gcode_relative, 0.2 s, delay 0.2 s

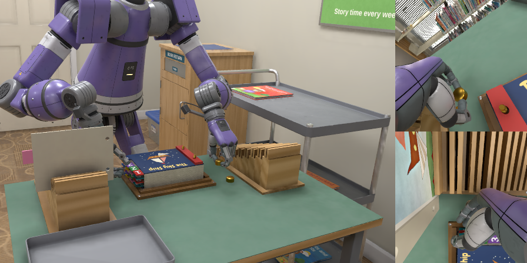R 392 -256 92, 66 57 -50, -38 -32 -87, 27, tips 15 26 124, 21 68 125, 4 68 125, -12 69 122. L 491 28 61, 0 1 -100, -99 17 1, 11, tips 18 -28 107, 18 -65 108, 6 -44 65, -10 -42 57. Base. Camera 1275 -801 538, -70 65 -31, 67 74 4

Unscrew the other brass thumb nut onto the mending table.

T1 G91 G1 X0.0 Y0.0 Z0.0 A0.0 B0.0 C0.0 S27.8
T2 G91 G1 X-0.4 Y0.8 Z-17.4 A-0.3 B-0.1 C-0.2 S0.0
T2 M100 (thumb) 0.0 -2.0 -1.0
T2 M100 (index) 0.0 2.1 -1.9
T2 M100 (middle) 0.0 -0.2 -1.2
